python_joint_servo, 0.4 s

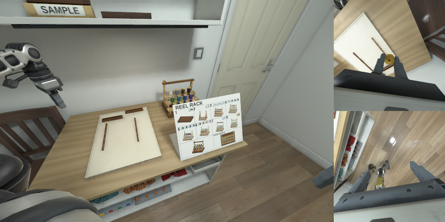R joints 96 71 -91 115 -86 94 -136, 386 -315 264, 0 0 -100, 0 -100 0, 110. L joints 55 98 -49 72 93 -97 151, 285 655 292, 0 -1 -100, 7 100 -1, 25. Torso joints 485. Base. Head 26 37. Camera 118 38 572, 72 35 -60, 44 -90 0
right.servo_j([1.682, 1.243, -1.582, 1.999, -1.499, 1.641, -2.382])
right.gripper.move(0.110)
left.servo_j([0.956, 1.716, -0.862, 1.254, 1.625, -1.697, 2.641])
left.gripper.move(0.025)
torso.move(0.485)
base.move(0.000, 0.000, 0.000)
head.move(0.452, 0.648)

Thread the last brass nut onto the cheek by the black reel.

left.servo_j([0.957, 1.713, -0.856, 1.248, 1.617, -1.702, 2.641])
left.gripper.move(0.015)
base.move(0.000, 0.000, -0.003)
head.move(0.454, 0.647)
